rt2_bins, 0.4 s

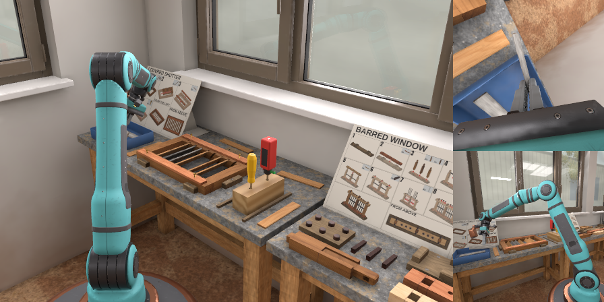R 744 232 104, -32 41 -86, -55 65 52, 6. Camera -942 -546 797, 90 17 -41, 18 -98 -1

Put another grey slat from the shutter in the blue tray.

0 147 171 121 124 128 164 255
